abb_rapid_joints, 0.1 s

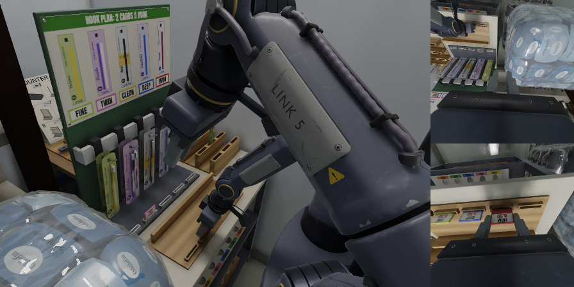R joints -75 61 -45 116 41 19 5, 389 26 57, 30 0 -95, -1 100 0, 49. L joints -50 -17 -13 90 -34 97 26, 327 251 485, 40 0 -92, 0 100 0, 17. Torso joints 458. Base. Camera 124 518 721, 39 -75 -54, -86 -50 8
T_ROB_R: MoveAbsJ [-75.4,61.1,-45.4,116.0,40.8,19.5,5.2], vmax, fine, tool0;
T_ROB_R: g_MoveTo 49.0;
T_ROB_L: MoveAbsJ [-50.2,-17.3,-13.2,90.2,-33.8,96.5,25.9], vmax, fine, tool0;
T_ROB_L: g_MoveTo 16.9;
Set_torso [457.5];
Set_base [0.0,0.0,0.0];

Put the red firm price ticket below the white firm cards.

T_ROB_R: MoveAbsJ [-77.9,57.3,-51.8,115.3,37.2,25.7,5.3], vmax, fine, tool0;
T_ROB_R: g_MoveTo 43.0;
T_ROB_L: MoveAbsJ [-50.2,-17.3,-13.2,90.1,-33.8,96.6,25.9], vmax, fine, tool0;
